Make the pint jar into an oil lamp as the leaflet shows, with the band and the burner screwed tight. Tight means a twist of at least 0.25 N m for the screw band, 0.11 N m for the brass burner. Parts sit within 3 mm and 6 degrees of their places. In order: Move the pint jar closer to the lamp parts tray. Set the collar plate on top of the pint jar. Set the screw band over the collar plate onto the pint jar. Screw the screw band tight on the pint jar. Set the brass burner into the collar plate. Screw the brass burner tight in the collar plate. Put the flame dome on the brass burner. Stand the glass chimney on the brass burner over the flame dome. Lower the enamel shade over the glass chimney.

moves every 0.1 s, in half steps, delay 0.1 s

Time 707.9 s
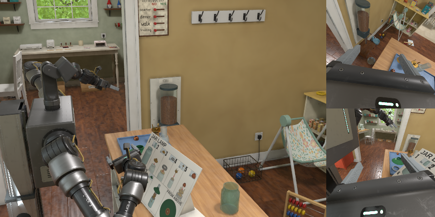C519 R451664576463507593587469537110e458686457 L422647771570550551561495421110e315604712

hold
R500496500 L500498500
R500488500e500490500 L500490500e500490500
R500478500e498478499 L500478500e500476500
R500468500e498466499 L500466500e500464500
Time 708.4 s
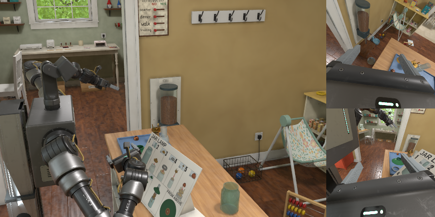C519 R451663576463507593588469537110e458685457 L422645771570550551561495421110e315603712

R498458499e500458500 L498458499e500458500
R500448500e504452500 L500448500e500454500
R500446500e504452500 L500446500e501452498
R500450500e504454502 L500448500e501454498
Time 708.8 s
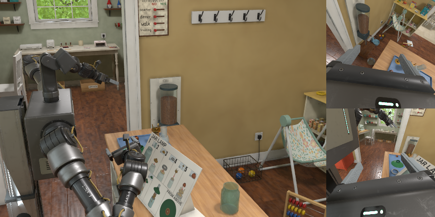C519 R451653576463507593587469537110e458676457 L422636771570550551561495421110e315595712

R500454500e500458500 L500454500e500456500
R500456500e500456500 L500456500e500456500
R500460500e498458499 L500460500e500458500
R501460498e498458499 L500458500e500458500
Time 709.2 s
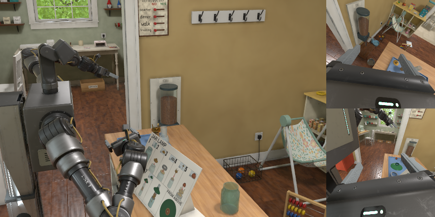C519 R451643576463507593587469537110e459667457 L422626771570550551561495421110e315585712

R501456498e500458500 L501456498e500458500
R500458500e500458500 L501458498e500458500
R500458500e500458500 L500458500e500458500
R500456500e500456500 L500456500e500456500
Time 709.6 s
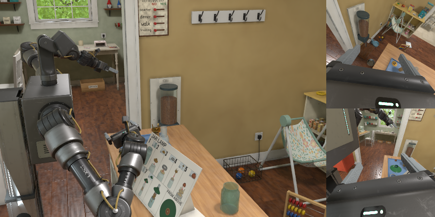C519 R451635576463507593587469537110e459658457 L422617771570550551561495421110e315576712

R500456500e500456500 L500456500e500458500
R500460500e498458499 L500458500e500458500
R500458500e498458499 L500458500e500458500
R500456500e500456500 L500456500e500456500
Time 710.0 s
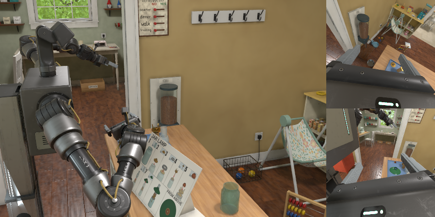C519 R451626576463507593587469537110e459649457 L422608771570550551561495421110e315567712

R498456499e500458500 L500458500e500456500
R500460500e498460499 L500460500e500458500
R500464500e496460498 L498462499e500460500
R500470500e494464499 L500470500e499464502
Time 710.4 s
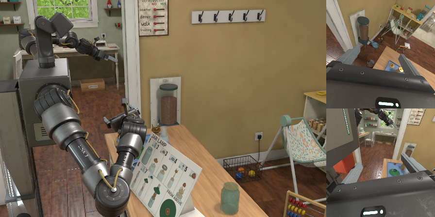C519 R451617576463507593587469537110e459640457 L422599771570550551561495421110e315558712

R500480500e494476499 L500482500e499476502
R500492500
hold
hold
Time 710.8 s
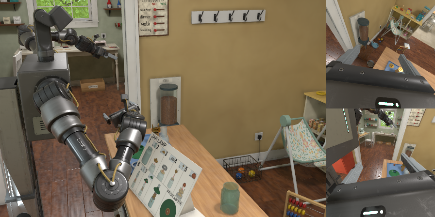C519 R451614576463507593588469537110e458635457 L422596771570550551561495421110e315553712

hold
hold
B500500499
B500500492
L500498500 B501500480
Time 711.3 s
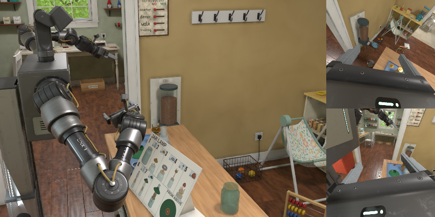C519 R451613576463507593588469537110e458635457 L422596771571550551560495420110e315553712

R501500498 L504498497 B502500467
B503500455
L506500496 B503500444
R501500496 B503500436
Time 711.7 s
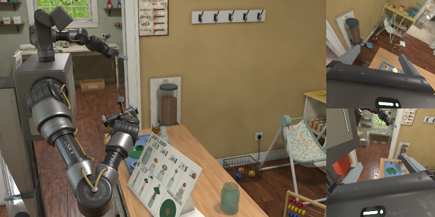C519 R452613567474507596591469527110e447635449 L445596764576550542551495414110e329553717

L503498499 B504500431
B504500427
B504500424
L500500498 B504500425
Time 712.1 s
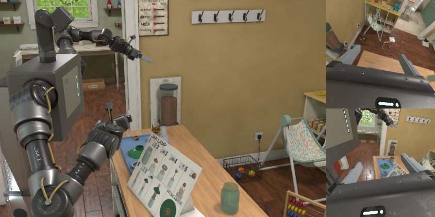C519 R450613550495507600595469507110e422635436 L486596744583550525532495405110e361553723

B504500428
B503500435
B503500442
L496498502 B503500452
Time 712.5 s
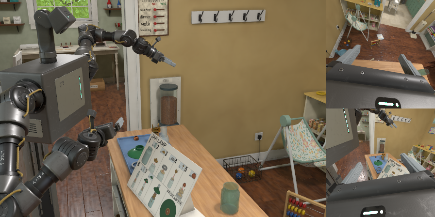C519 R445614534516507598594469487110e392635429 L521596716586550507511495401110e396553722

L496500504 B502500464
B501500476
B501500489
R499498504 L497498505
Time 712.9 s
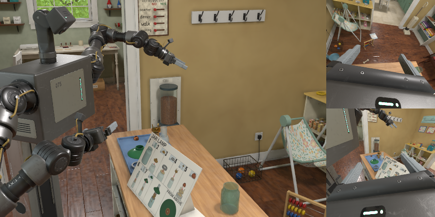C519 R441614527526507596592469478110e376635427 L535596701587550499501495400110e413553718

hold
R500500502 L498500502
hold
hold
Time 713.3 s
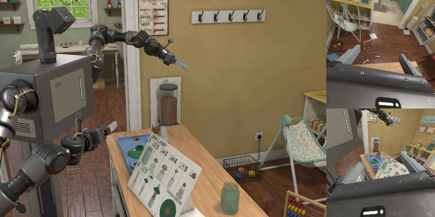C519 R441613527526507596592469478110e376635428 L534596702587550499501495400110e414553718

hold
E514500
E541500
E574500
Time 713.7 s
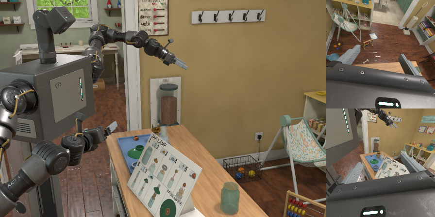C519 R441613527526507596592469478110e376635428 L534596702587550499501495400110e414553718

E603500
E619500
E618500
E600500
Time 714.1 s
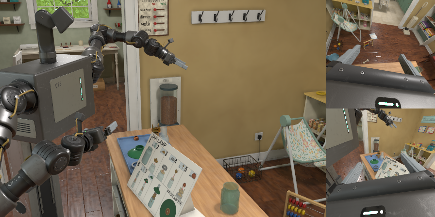C519 R441613527526507596592469478110e376635428 L534596702587550499501495400110e414553718

E567500
hold
hold
hold
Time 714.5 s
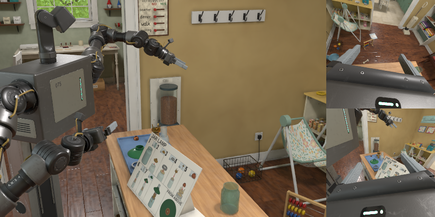C519 R441613527526507596592469478110e376635428 L534596702587550499501495400110e414553718

hold
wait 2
L506516473501502503500
L512536441501504506500
L521554411505506508500
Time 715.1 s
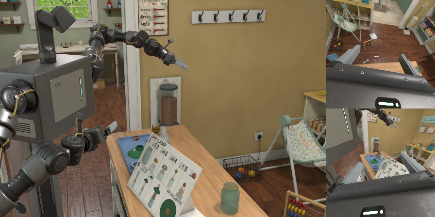C519 R441613527526507596592469478110e376635428 L535597700586550498501495400110e415553718

L527560396505508508500
L526566386503508509500
L525566388503508509500
L523566386505510510500
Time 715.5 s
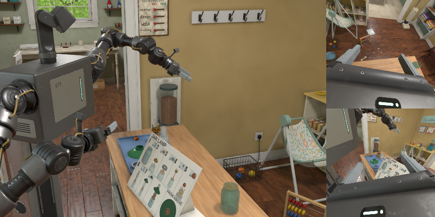C519 R441613527526507596592469478110e376635428 L540609680583555496496498400110e431558718

L524566389505510510500
L525566388502510511500
L526566386502508511500
L527566389503508509500e617628426
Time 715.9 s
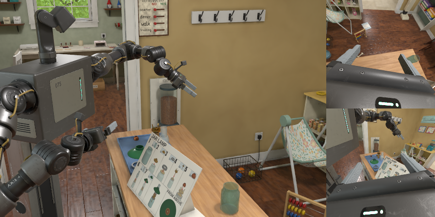C519 R441613527526507596592469478110e376635428 L544623656578562491489500401110e455580713

L526566386503510509500e603586419
L523564386503510509500e590546420
L523564384503510509500e583534420
L523564386503510507500e570528417
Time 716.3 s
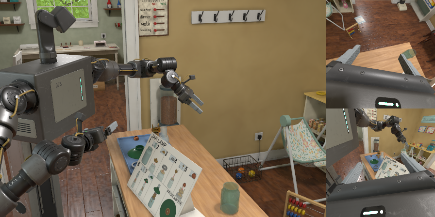C519 R442613527526507596592469478110e376635427 L550636635574567488483501401110e478600697

L523566386502510508500e564532413
L523566391502510508500e554536413
L524566389502510508500
L524564389502510508500
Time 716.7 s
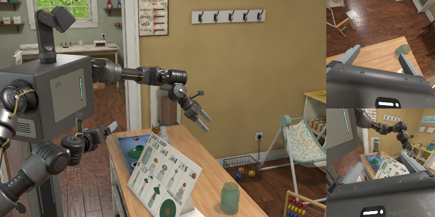C519 R441613527526507596592469478110e376635428 L555651608568572484475502403110e491606679

L522564388502510508500
L524566389500512507500e521550409
L524568392500512507500
L524570396500510507500
